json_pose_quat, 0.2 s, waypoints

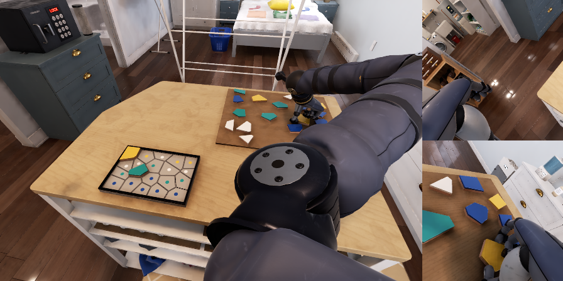R 75 -784 6, 0 0 -100, -60 -80 0, 25, tips 17 19 107, 16 75 108, 6 44 67, -10 40 60, -21 40 54. L 610 -9 232, 1 0 -100, -100 0 -1, 96, tips 15 12 123, 21 -106 124, 4 -106 125, -13 -107 122, -28 -104 102. Base. Head -61 44. Camera 90 -72 497, 35 -63 -70, -88 -48 0
{"right": {"position": [0.075, -0.784, 0.006], "rotation": [0.001, -0.949, 0.314, 0.002], "gripper": 0.025, "thumb": [0.017, 0.019, 0.107], "index": [0.016, 0.075, 0.108], "middle": [0.006, 0.044, 0.067], "ring": [-0.010, 0.040, 0.060], "little": [-0.021, 0.040, 0.054]}, "left": {"position": [0.610, -0.009, 0.232], "rotation": [0.003, -0.708, 0.706, 0.000], "gripper": 0.096, "thumb": [0.015, 0.012, 0.123], "index": [0.021, -0.106, 0.124], "middle": [0.004, -0.106, 0.125], "ring": [-0.013, -0.107, 0.122], "little": [-0.028, -0.104, 0.102]}, "base": [0.000, 0.000, 0.000], "head": [-1.067, 0.772]}

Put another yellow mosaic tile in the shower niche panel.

{"right": {"position": [0.075, -0.782, 0.020], "gripper": 0.010, "thumb": [0.017, 0.027, 0.104], "index": [0.017, 0.067, 0.105], "middle": [0.006, 0.044, 0.064], "ring": [-0.010, 0.041, 0.057], "little": [-0.021, 0.041, 0.052]}, "left": {"position": [0.610, -0.008, 0.232]}, "head": [-1.065, 0.772]}
